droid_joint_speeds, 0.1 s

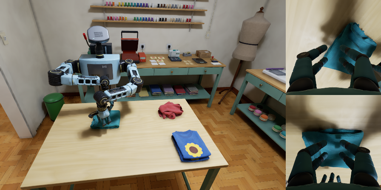R joints 98 9 -98 110 87 -82 11, 352 49 72, 13 0 -99, 0 100 0, 30, tips 18 -23 131, 19 23 131, -19 23 131, -19 -23 131. L joints 80 13 -76 69 86 -101 87, 509 42 75, -17 -3 -99, -84 -53 16, 29, tips 19 23 131, 19 -23 131, -19 -23 131, -19 23 131. Torso joints 616. Base. Camera 1318 176 788, -84 13 -53, 13 99 4

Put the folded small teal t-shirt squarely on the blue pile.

[0.00, -0.15, 0.02, -0.11, 0.00, -0.02, 0.03, 0.73, 0.000, 0.000, 0.000, 0.000, 0.000, 0.000, 0.000, 0.000, 0.000, 0.000, 0.000, 0.000, 0.13, 0.06, -0.18, -0.06, 0.18, 0.01, -0.86, 0.73, 0.000, 0.000, 0.000, 0.000, 0.000, 0.000, 0.000, 0.000, 0.000, 0.000, 0.000, 0.000, 0.001, 0.000, 0.000, 0.00]
